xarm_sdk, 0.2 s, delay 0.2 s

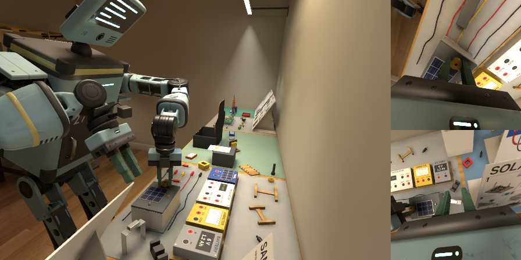R 452 -292 243, 56 -4 -83, 0 -100 5, 27. L 440 -65 97, 0 -1 -100, 93 36 0, 25. Base. Camera 718 -717 505, -25 93 -29, 96 27 5
right.set_servo_cartesian([452.4, -291.9, 242.5, 176.6, -33.8, 2.0])
right.set_gripper_position(208)
left.set_servo_cartesian([439.8, -65.3, 96.6, -179.9, 0.6, 111.3])
left.set_gripper_position(190)
base.move(0.0, 0.0, 0.0)

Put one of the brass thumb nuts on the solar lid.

right.set_servo_cartesian([452.2, -291.5, 242.6, 176.5, -33.8, 2.0])
left.set_servo_cartesian([439.5, -63.4, 96.6, -180.0, 0.2, 111.3])
left.set_gripper_position(305)
